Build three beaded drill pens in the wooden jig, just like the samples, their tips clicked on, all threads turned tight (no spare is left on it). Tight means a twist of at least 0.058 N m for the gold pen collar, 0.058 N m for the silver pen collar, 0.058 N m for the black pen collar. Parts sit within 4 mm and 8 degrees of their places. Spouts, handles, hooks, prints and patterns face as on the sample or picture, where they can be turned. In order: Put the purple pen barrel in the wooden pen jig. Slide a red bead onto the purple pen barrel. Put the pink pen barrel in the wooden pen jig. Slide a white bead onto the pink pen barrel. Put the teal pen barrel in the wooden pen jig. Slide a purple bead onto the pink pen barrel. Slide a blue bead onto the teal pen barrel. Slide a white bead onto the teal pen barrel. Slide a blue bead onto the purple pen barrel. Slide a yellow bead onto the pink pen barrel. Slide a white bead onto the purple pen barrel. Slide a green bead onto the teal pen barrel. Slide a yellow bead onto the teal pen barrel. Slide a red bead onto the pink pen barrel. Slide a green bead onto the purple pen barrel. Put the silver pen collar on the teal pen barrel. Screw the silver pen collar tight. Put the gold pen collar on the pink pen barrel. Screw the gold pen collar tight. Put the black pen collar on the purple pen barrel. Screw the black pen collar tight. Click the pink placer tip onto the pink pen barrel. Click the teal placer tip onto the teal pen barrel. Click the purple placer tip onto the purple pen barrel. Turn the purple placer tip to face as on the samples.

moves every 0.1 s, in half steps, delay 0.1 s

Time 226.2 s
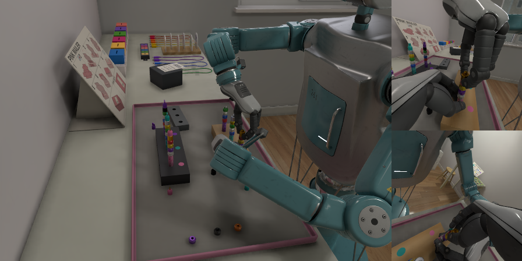C533 R538603409501600501556500417009t515533624i524556625m507559625e531566496 L536621410557567547563501422006t515465624i524445625m507443625e586610342

R493500505502542500500m499492496
R495500503502570502500t501515495i499494498m500489495e498468544
R498500502500574502500t501514495
R500498500498556500500
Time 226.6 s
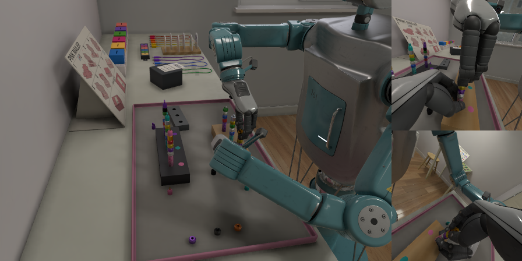C533 R537603410500600501517501402005t515536623i523553624m507560625e531561504 L536621410557567547563501422006t514464624i524445625m507442626e586610343

R500500500500540498500i499497499 Lt504479492m498513494
R500500500500534500500t501512496i499498500m499489496
R500500500500532500500t502509497i500499500m499490496
R500500500500530500500e500484500
